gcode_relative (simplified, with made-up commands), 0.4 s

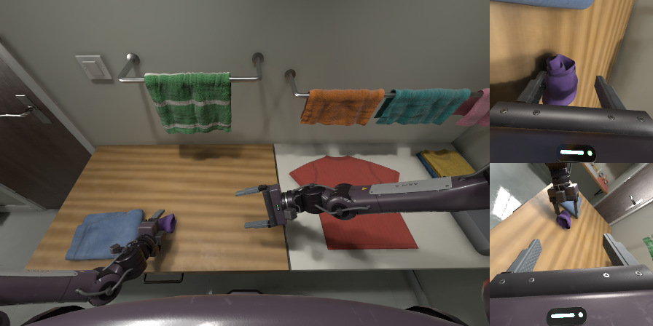R 393 3 983, 0 94 -34, 65 26 72, 96. L 414 311 826, 79 0 -61, 61 0 79, 74. Base. Head 0 52. Camera 130 1 1554, 61 0 -79, 0 -100 0

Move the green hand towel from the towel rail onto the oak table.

T2 G91 G1 X-6.6 Y0.2 Z0.2 A0.0 B3.8 C0.0 S78.0
